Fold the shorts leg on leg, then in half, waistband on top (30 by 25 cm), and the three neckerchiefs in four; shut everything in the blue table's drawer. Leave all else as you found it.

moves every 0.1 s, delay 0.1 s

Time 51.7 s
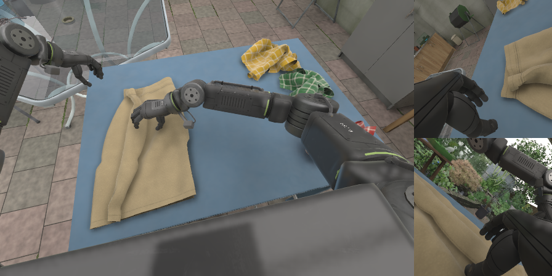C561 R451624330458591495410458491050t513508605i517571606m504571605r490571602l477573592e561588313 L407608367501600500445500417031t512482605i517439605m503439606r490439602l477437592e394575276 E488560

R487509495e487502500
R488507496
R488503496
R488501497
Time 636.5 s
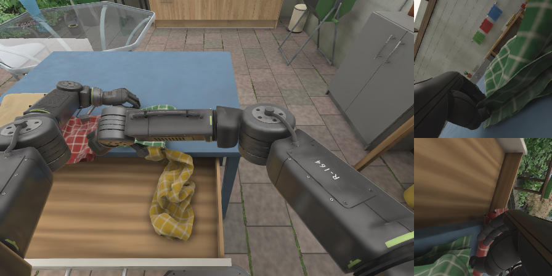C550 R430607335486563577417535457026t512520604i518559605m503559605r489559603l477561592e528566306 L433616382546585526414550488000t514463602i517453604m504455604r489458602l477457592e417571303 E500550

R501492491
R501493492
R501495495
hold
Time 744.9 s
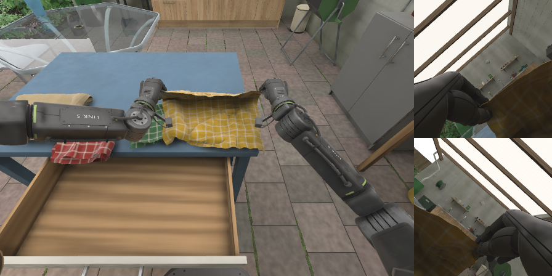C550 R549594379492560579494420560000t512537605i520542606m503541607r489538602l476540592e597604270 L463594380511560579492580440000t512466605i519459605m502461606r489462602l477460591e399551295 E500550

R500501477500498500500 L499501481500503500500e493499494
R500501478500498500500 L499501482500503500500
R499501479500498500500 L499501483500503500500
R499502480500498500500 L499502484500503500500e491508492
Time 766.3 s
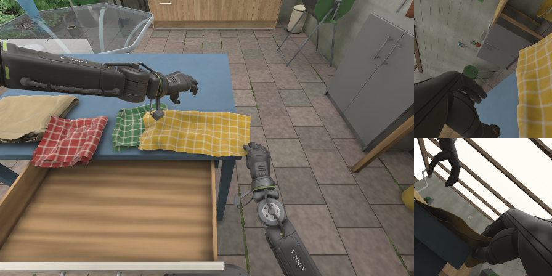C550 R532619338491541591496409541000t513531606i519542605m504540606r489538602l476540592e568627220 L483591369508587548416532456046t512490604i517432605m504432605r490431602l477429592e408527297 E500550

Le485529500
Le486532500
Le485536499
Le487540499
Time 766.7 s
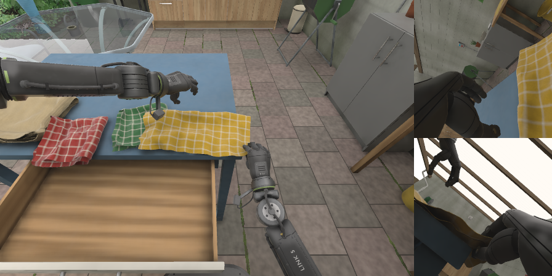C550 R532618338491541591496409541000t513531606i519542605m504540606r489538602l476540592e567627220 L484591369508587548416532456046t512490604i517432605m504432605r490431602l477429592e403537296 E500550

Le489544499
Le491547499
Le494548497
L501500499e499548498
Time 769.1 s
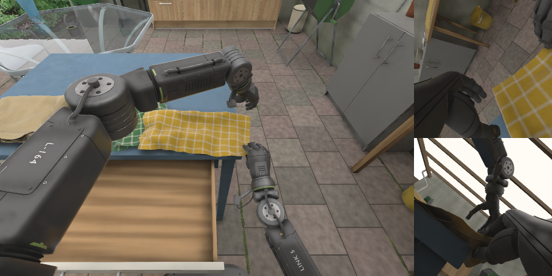C550 R532618338491541591496409541000t513531606i519542605m504540606r489538602l476540592e567627220 L532603370474589538404476488046t512490604i517432605m504432605r490431602l477429592e459555311 E500550

L526511497499504506500
L522510497499504505500
L514506497
L507503498
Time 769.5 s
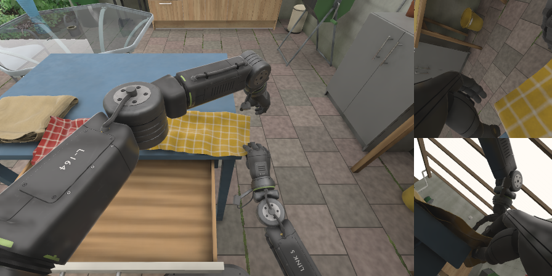C550 R532618338491541591496409541000t513531606i519542605m504540606r489538602l476540592e567627220 L539607369470587538405470493046t512490604i517432605m504432605r490431602l477429592e472557308 E500550

hold
hold
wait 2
L499502499t500504500i500495500m500495500r500495500l500496500
L497506500t500505500i500494500m500494500r500494500l500497500
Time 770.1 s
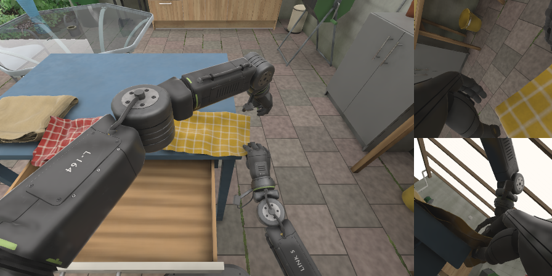C550 R532618338491541591496409541000t513531606i519542605m504540606r489538602l476540592e567627220 L540607369470587538405470494046t512490604i517431605m504432605r490431602l477428592e473557308 E500550

L496511500
L495513500l500498500
L495515500
L495516500500500501500
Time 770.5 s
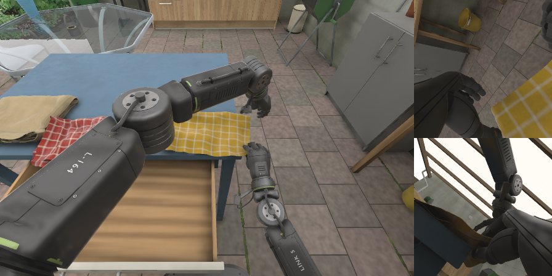C550 R532618338491541591496409541000t513531606i519542605m504540606r489538602l476540592e567627220 L539611370470587538405470494056t512495604i517426605m504426605r490426602l477424591e473559308 E500550

L495517500
L496516499
L497514499
L497512499
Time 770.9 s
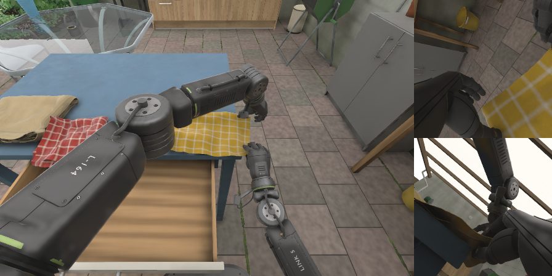C550 R532618338491541591496409541000t513531606i519542605m504540606r489538602l476540592e567627220 L538617370469587538405469494057t512495604i517426605m504426605r490425602l477425592e473562307 E500550

L498508499
hold
hold
hold
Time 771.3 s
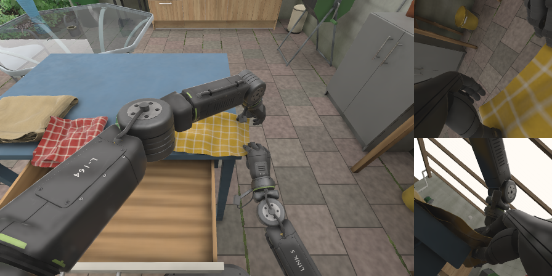C550 R532618338491541591496409541000t513531606i519542605m504540606r489538602l476540592e567627220 L538620370469587538405469494057t512495604i517426605m504426605r490425602l477426592e473563307 E500550

hold
L498499499t500493500i500506500m500506500r500506500l500504500
L497499499t500488500i500512500m500511500r500512500l500510500
Lt500487500i500513500m500512500r500512500l500509499
L497499499t500499500i500502500m500502500r500505500l499504498
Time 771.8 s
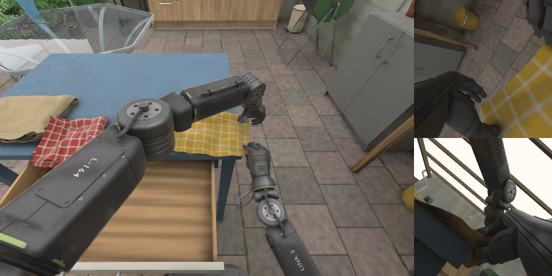C550 R532618338491541591496409541000t513531606i519542605m504540606r489538602l476540592e567627220 L537620370469587538405469494036t512485604i517436605m504436605r490436602l478435593e472563307 E500550

L497499499t501495500i500502500m500501500r500505500l499503499
L496499499t501500500i500502500m500503500r500502500l500502500
L496499499t500496500i500505500m500505500r500504500l500503500
Lt500499500i500502500m500502500l500503500
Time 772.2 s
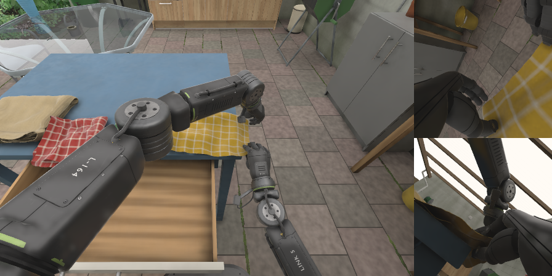C550 R532618338491541591496409541000t513531606i519542605m504540606r489538602l476540592e567627220 L536620370469587538405469494031t513483604i517439605m504439605r490440602l477438592e471563308 E500550

L497499499t500494499i500503499m500501499r500504500l500504500
L497499499t500499500i500502500m500502500r500500501l500501500
L497499499t500497500m500501500r500503500l500503500
L497499499t500493499i500504500m500503500r500503500l500503500
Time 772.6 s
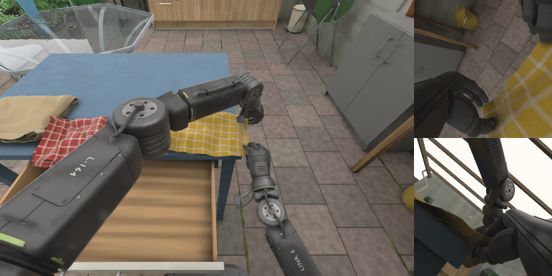C550 R532618338491541591496409541000t513531606i519542605m504540606r489538602l476540592e567627220 L536620370469587538405469494026t513480604i517442605m504441605r490443602l477441592e470563308 E500550

Lt501486497i500507499m500504499r500504500l500504500
Lt501489497m500505499r500504500l500503500
Lt500496499r500504500l500503500
Lt500502501i500501500m500502500l500503500
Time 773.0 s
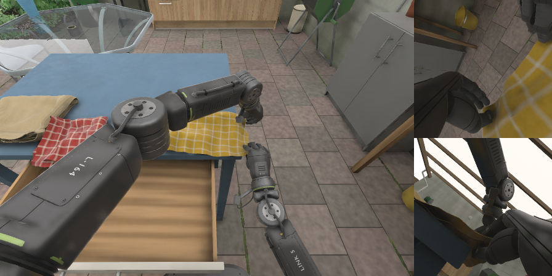C550 R532618338491541591496409541000t513531606i519542605m504540606r489538602l476540592e567627220 L535620370469587538405469494008t514468602i517448604m504446604r490448602l477446592e470563308 E500550

Lt499504502i500499501r500502500l500503500
Lt499504502r500502500
L499498498t499505501i500497501m500498501r500499500l500499501
L499495498t500515502i500487501m500488502r499488502l499489502
L499493499t500525501i500477500m500478501r500476501l500477500
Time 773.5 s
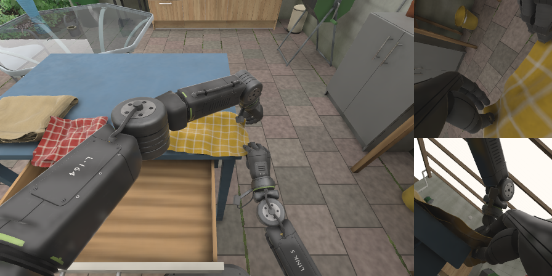C550 R532618338491541591496409541000t513531606i519542605m504540606r489538602l476540592e567627220 L535620370469587538405469494016t513474604i517446605m504445605r490449602l477447592e470563308 E500550

L499492499t500526500i500476499r500473499l501477498
L499492499t500517499i500485499m500485499
L499493499l500492497
L499494499
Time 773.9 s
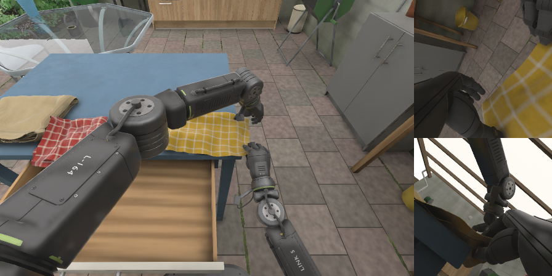C550 R532618338491541591496409541000t513531606i519542605m504540606r489538602l476540592e567627220 L535617370469587538405469494067t513500605i518420605m504422606r489421602l477424591e469562308 E500550

L499495498r500499500
L500496498l500498499
L500496498
hold
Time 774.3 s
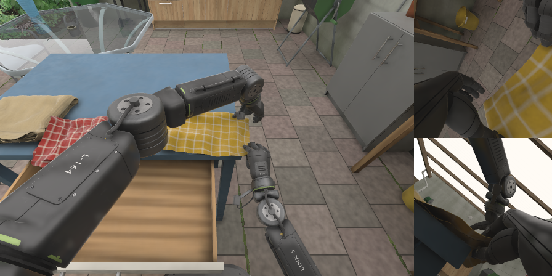C550 R532618338491541591496409541000t513531606i519542605m504540606r489538602l476540592e567627220 L535616370469587538405469493070t513502604i518420605m504420605r489419602l477420590e469562309 E500550

hold
L498499499
hold
L497501499
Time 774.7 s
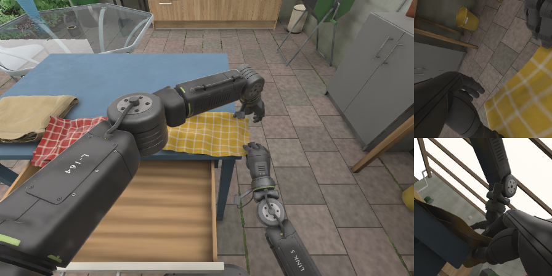C550 R532618338491541591496409541000t513531606i519542605m504540606r489538602l476540592e567627220 L535615370469587538405469494070t513502604i518420605m504420605r489419602l477420590e469561309 E500550

L497502499
L497502499
hold
hold
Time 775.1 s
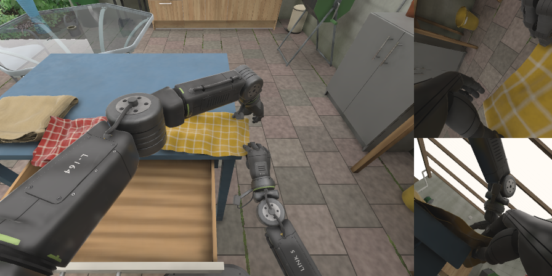C550 R532618338491541591496409541000t513531606i519542605m504540606r489538602l476540592e567627220 L535616370469587538405469494070t513502604i518420605m504420605r489419602l477420590e468562309 E500550

hold
L499500499501500501500t500502500i500497500m500497500r500498500l499496498
L499500498t500503500r500497500
L500500498502501503500
L500501498502501504500i500499500m500499500
L500501498502501505500
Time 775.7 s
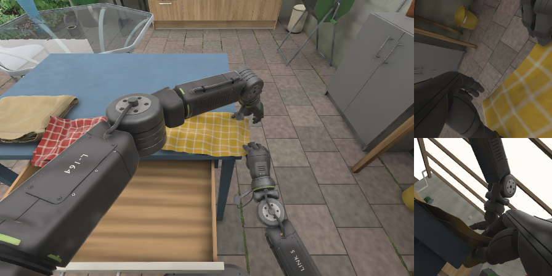C550 R532618338491541591496409541000t513531606i519542605m504540606r489538602l476540592e567627220 L535617370467586539406467494076t513505604i518417605m504417605r489416602l477419589e469562309 E500550

L500502498502501505500l500497499
L499503498502501504500
L499505498502502504500
L498508498502501504500
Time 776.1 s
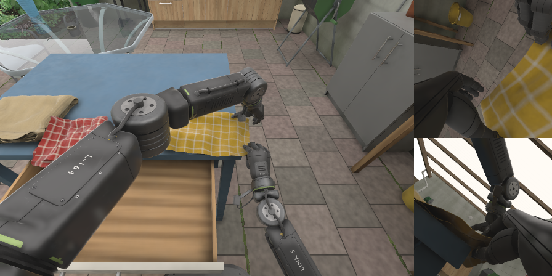C550 R532618338491541591496409541000t513531606i519542605m504540606r489538602l476540592e567627220 L535618369463583542408462494076t513505604i518416605m504417605r489416602l477417588e471562308 E500550

L497509498502501503500
L496508498502501503500
L494506498
L490503498e492506503
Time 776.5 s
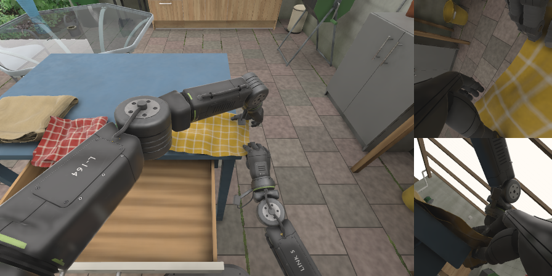C550 R532618338491541591496409541000t513531606i519542605m504540606r489538602l476540592e567627220 L534620369461581544409459494076t513505604i518416605m504417605r489416602l477416588e471563308 E500550

L487500498
L485498499
L485497499
L487496499
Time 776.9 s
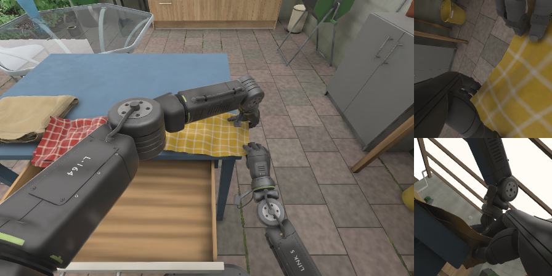C550 R532619338491541591496409541000t513531606i519542605m504540606r489538602l476540592e567627220 L530621369460580544409458494076t513505604i518416605m504417605r489416602l477416588e466564309 E500550

L491495499
L493492500
L496491500
L497490499
